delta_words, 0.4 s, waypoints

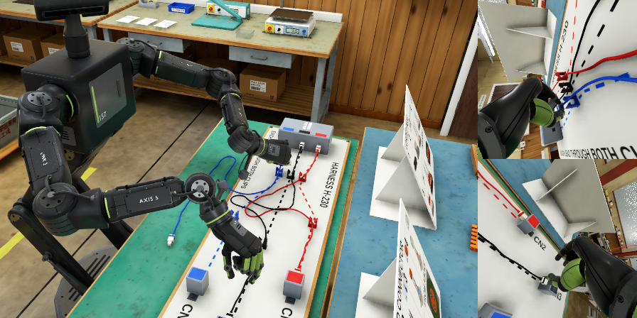R 20 756 653, -6 95 -32, 95 -4 -30, 19, tips 16 23 124, 15 71 125, 6 43 74, -10 41 66, -21 39 60. L 157 830 1206, 20 72 67, -97 4 24, 2, tips 15 -36 124, 16 -60 125, 7 -45 63, -10 -43 56, -22 -42 51. Base. Camera 884, 1 56 83, 100 -2 0

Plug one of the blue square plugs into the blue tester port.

R up 1 away 1 tipaway 0 open 1t500499500i500500500m500500500r500500500l500500500 L right 4 down 22 away 13 tipnear 2 close 1t502483494i503516494m500500500r500500500l501501501 B500500500
